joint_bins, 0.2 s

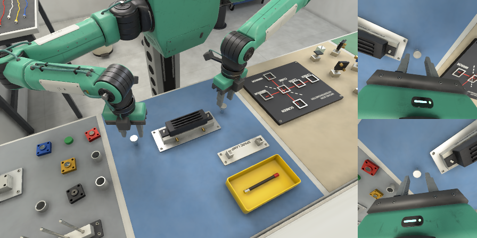R joints 82 82 -73 121 94 -98 -107, 442 -432 72, 0 1 -100, 57 82 0, 43. L joints 113 4 -108 95 -67 73 89, 498 -95 73, -1 0 -100, -9 100 1, 42. Torso joints 523. Base. Camera 832 -506 606, -52 33 -79, 55 83 -1

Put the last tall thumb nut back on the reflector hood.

125 129 126 129 124 133 128 88 126 126 126 128 126 126 130 88 128 128 128 128
